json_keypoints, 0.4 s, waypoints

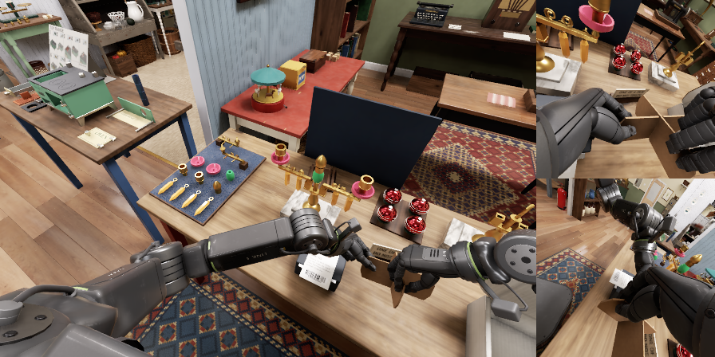R 382 -174 195, -19 7 -98, 29 96 1, 0, tips 13 31 104, 20 42 105, 5 45 105, -9 36 47, -18 35 43. L 432 -127 155, -30 -82 -49, -88 5 47, 0, tips 13 -31 104, 20 -41 105, 5 -42 105, -9 -36 47, -18 -35 43. Base. Head 18 46. Camera 130 23 689, 66 22 -72, 31 -95 0
{"right": {"points": [404.5, -182.1, 312.3, 379.1, -183.3, 194.6, 384.9, -164.1, 194.9], "thumb": [12.9, 31.1, 104.2], "index": [20.1, 42.2, 105.2], "middle": [5.2, 45.5, 104.7], "ring": [-8.8, 36.2, 47.3], "little": [-18.3, 34.7, 42.6]}, "left": {"points": [468.6, -28.6, 213.2, 423.2, -126.1, 159.2, 440.9, -127.2, 149.9], "thumb": [12.8, -30.8, 104.1], "index": [19.7, -41.2, 105.2], "middle": [5.5, -41.9, 105.2], "ring": [-9.0, -36.2, 47.0], "little": [-18.4, -35.0, 42.7]}, "base": [0.0, 0.0, 0.000], "head": [0.314, 0.802]}

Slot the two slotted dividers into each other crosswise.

{"right": {"points": [404.9, -182.1, 313.0, 378.3, -187.1, 195.3, 386.5, -160.3, 195.6], "thumb": [12.7, 25.9, 104.2], "index": [20.3, 48.3, 105.3], "middle": [5.2, 50.9, 104.8], "ring": [-9.0, 36.4, 47.2], "little": [-17.8, 34.8, 43.5]}, "left": {"points": [468.4, -29.5, 212.7, 422.6, -127.0, 158.8, 441.0, -128.1, 149.2], "thumb": [14.3, -45.9, 98.2], "index": [17.6, -33.4, 102.1], "middle": [4.6, -35.0, 101.4], "ring": [-9.1, -36.5, 47.0], "little": [-18.0, -35.0, 42.7]}, "base": [0.2, 0.2, 0.000]}
